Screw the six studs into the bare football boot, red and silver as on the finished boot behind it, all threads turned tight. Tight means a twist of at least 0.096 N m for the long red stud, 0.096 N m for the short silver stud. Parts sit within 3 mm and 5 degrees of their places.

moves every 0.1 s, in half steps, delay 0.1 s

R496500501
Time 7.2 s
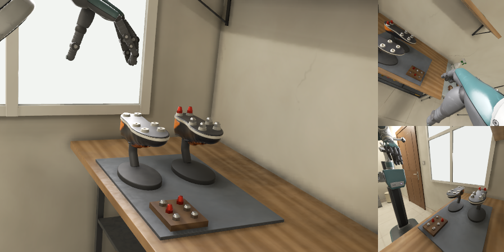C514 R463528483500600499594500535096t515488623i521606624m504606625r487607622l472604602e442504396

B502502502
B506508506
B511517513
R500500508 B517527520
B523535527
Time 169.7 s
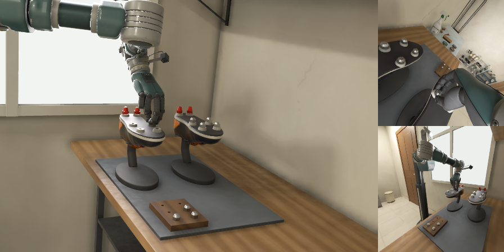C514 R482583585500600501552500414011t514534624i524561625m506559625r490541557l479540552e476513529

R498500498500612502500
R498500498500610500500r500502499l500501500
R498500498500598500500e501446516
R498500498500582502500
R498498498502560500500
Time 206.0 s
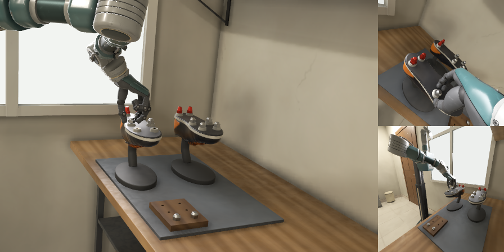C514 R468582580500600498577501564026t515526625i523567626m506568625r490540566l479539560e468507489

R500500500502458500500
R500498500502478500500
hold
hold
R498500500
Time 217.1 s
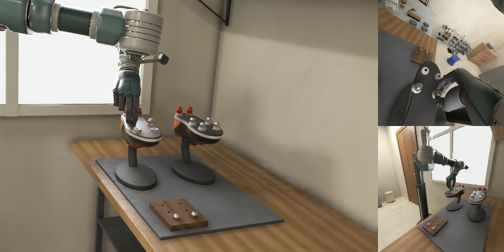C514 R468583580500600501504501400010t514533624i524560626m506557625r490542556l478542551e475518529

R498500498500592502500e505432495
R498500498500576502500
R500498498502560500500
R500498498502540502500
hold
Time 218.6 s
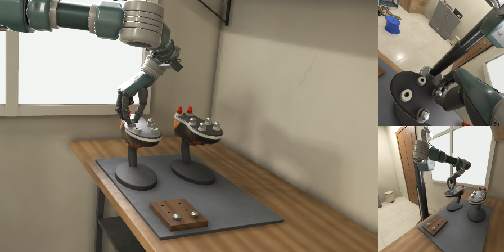C514 R468583580500600500414500449009t514534624i523560626m505557624r490543556l478541551e476512522

R498498498502576502500
R498498498502576502500
R496498499502572500500e494476446
R496498499502566500500
R498498500502560500500t512528488m500489496
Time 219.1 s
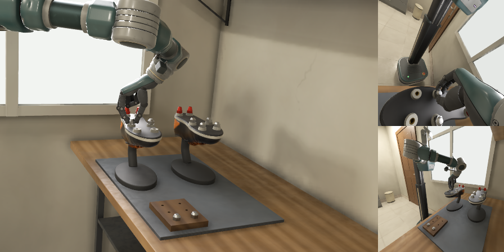C514 R468583580501600500401501511009t510535624i523558625m505558624r490543556l478542551e474512508

R498498500502554502500
R498498500502546500500t514528488m500488495
R498498500502540500500
R498498500500534500500t516528488
R498498500500530500500
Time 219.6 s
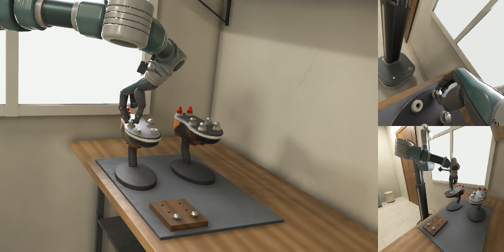C514 R468583580500600500414500550008t508535623i524557625m506559625r490543556l478542551e472510497

R500496500502524500500t518529488m499487494
R500496500502520498500
R498496500500512498500t520528488
R496496501500506500500i496485494
hold
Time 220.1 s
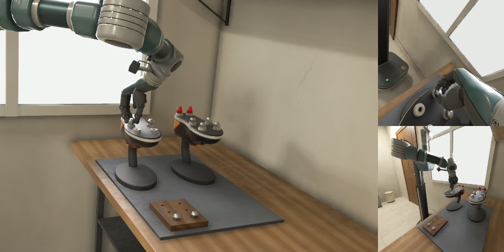C514 R468583580501600500423501563006t507537623i525558625m505558625r490543556l478542551e470511493

Rt521527488i496484494
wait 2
R496498501t512514496i497492497m501495498
Rt499500500i499500500m500501500
Rt500499500i500501500
Rt500499500i500502500m499502500
Rt501498500i500502500m500502500
Rt501498500i499503500m500503500
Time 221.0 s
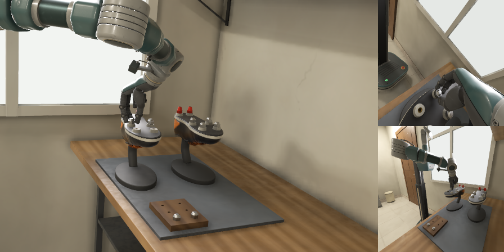C514 R468583580500600500423500564009t506535623i526560626m504558624r490543556l478542551e470511493

Rt505491500i500508499m501510500r500498503l501498503
Rt508490500i499508499r500499503l500499503
Rt507493501i499505500m501506501r500498507l500499503
Rt504498501i499500501m501500501l501498504
Rr500500504l501498505
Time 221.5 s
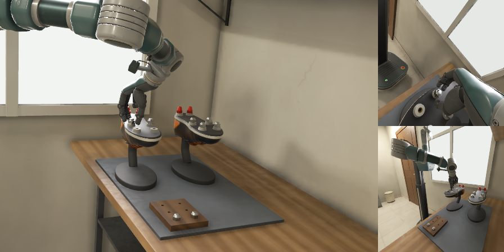C514 R468583580500600500423500564028t513525624i525569625m505568625r490541560l478541554e470511493

Rt501501500r500500502l501499504
Rr500500502
Rl500500502
Rr500499501
R496492501t500498500i500502499m500502500
R496480501
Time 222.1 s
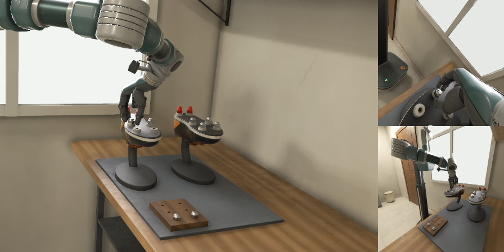C514 R468583580500600500423500564026t515526624i524567626m506567625r490541566l478539560e470511493

R501462496500498498500
R508442488500494498500
R526444466500482500500
R551468437500466500500
R571492415498456500500e497498494
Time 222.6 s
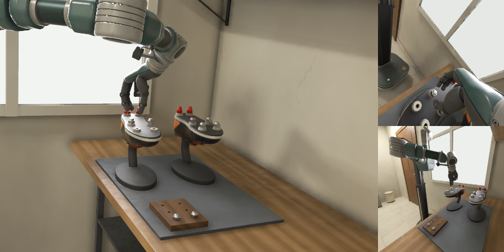C514 R471573577501600500420501559030t515524624i524569625m506569625r490540566l478539560e469508490

R576502408498452500500e500498502
R576508410500450500500e503500507
R574518410500448498500e507504515
R571534413498446498500e511506524
R566552418498446498500
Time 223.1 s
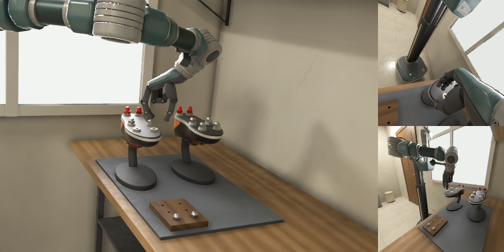C514 R491574554501600502402500521030t515524624i524569625m506569625r490540566l478539560e469508489

R561568425498448498500
R556580430498448498500
R555586434498448498500
R553588437498450498500
R551586437498450498500
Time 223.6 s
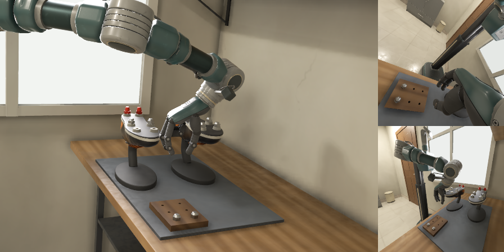C514 R507591535500600502403500475030t515524624i524569625m506569625r490540566l478539560e472513498

R549584438497450496500
R540574445499456496500
R529560460500468498500
R514544477500480498500
R498528490
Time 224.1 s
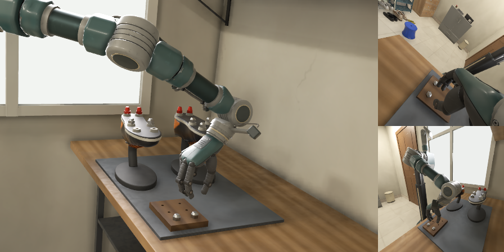C514 R519611520499600501420500440030t515524624i524569625m506569625r490540566l478539560e474523508

R491514498
R492506500
hold
hold
hold
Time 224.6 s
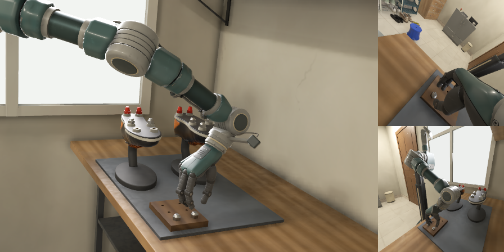C514 R519616519500600501422501437030t515524624i524569625m506569625r490540566l478539560e473525509

hold
hold
hold
R496496499
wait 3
R494508499
R494520499
R494528499
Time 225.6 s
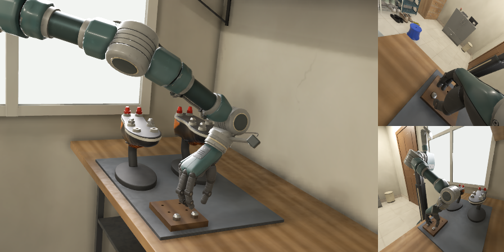C514 R519616519500600501422501437030t515524624i524569625m506569625r490540566l478539560e473525509

R496532499
R496524501
R496514501
R496504501
hold
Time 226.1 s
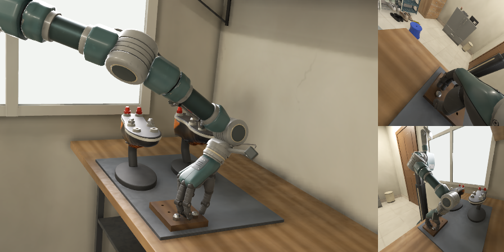C514 R518623519500600501422501437030t515524624i524569625m506569625r490540566l478539560e473530513

hold
Rt500505500i500496500m500496500
hold
Rt500505500m500495500
Rt500504500i499496500m500496500
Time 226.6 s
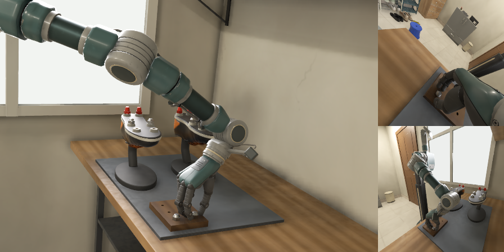C514 R518623519500600501422501438023t515528624i524566625m506565625r490540566l478539560e473531513

Rt500504500m500496500
Rt500504500i500496500m500496500
Rt500505500i500496500m500495500
Rt500506500i500496500m500495500
Rt500506499i500496500m501500500
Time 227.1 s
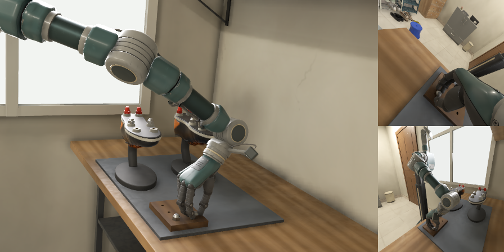C514 R519623519500600501422501437015t515530625i524561625m506559625r490540566l478539560e473530513

Rt500504499i499500500m500499499
Rt500508497i499498499m500497498r500500499l501500499
Rt501511497i499497499m500494498r500500497l501500497
R494496499i500496499m500495498
R494486499498498500500r500500497l501500497
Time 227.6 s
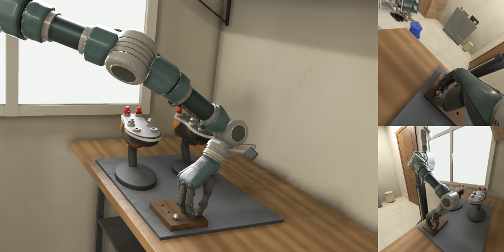C514 R519623519500600501422501437012t515532624i523560625m507559625r490540564l479539558e473530513

R496466499498490500500r500500497l501501497
R494442501500478500500t501506499i499497499m499496499e505452473
R488428511500458500500r500500497l500500498
R479428527500432500500t501507498r500501498l500501498
R471436540500414500500t500508498
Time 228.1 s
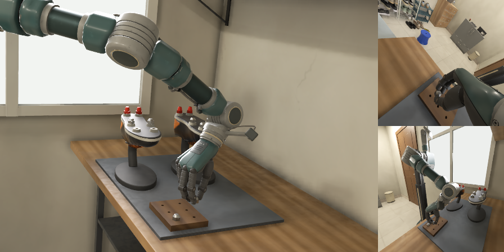C514 R517611520500600501438501421012t515532625i523561625m506558626r491540560l479539554e473521506

R468440545500406500500t500509497i500496499m500496498r499501499
R466440545498406500500r499501498l500501499
R466440545498406500500l500501498
R468442545500406500500r500501498
R468442545500406500500i499495498r500501499l500500499
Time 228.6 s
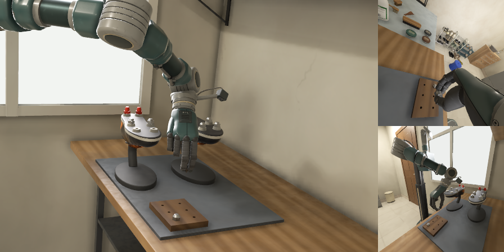C514 R510595532500600500519500402012t515533624i524561625m506558625r490541557l479541552e470510494

R466442545500406500500
R466442545500406500500
R466442545500406500500
R466444545500406500500
R464450548500406500500
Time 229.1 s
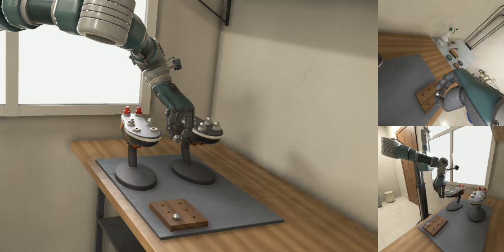C514 R502580544499600500586500450012t515533624i524560625m506558625r490542556l478541551e464508480

R463458550500406500500i499496499r500501499
R462468556500406500500
R456482559500406500500
R455490562500406500500
R455494562500410502500
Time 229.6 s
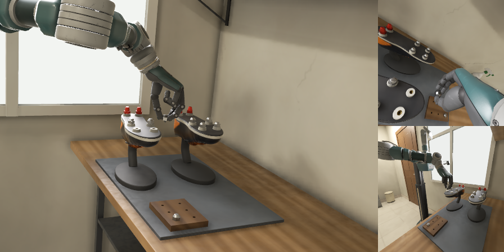C514 R492572558500600499595500532012t515533624i524561625m506558625r490543556l478541551e456511470

R462498554502422502500
R473504542502438502500
R487508527502460502500
R496514513
R501514504500496500500t500506499i499497499m500497499r500500501
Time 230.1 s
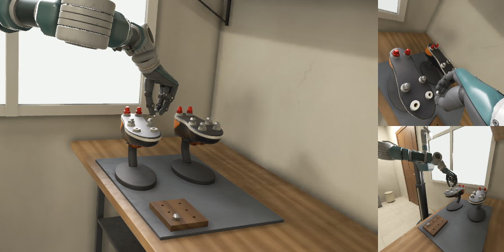C514 R486573569500600499563501578012t515533624i524561625m506558625r490543556l478541551e457511470

Rl500500501
Rr500500502
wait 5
R498500500
hold
hold
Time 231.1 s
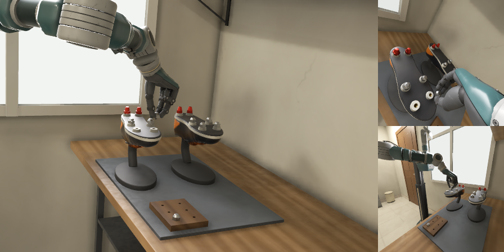C514 R487574569500600499563501578012t515532625i523561625m506558625r490543558l478541552e457511471

hold
R493510503
R489522506
R489532506
R491534506
R494526501
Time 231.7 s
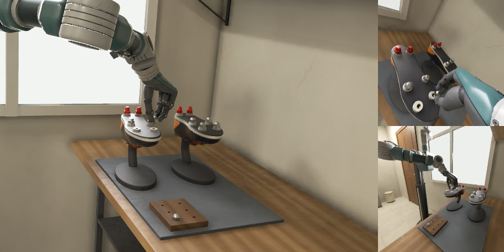C514 R486578570500600499563501578012t515532625i523561625m506558625r490543558l478541552e458511472

R496514501
hold
Rt500507498i500497499l501500501
Rt500508497l501500500
Rt500509497i500496499m500496498r500500499
Rl500500499
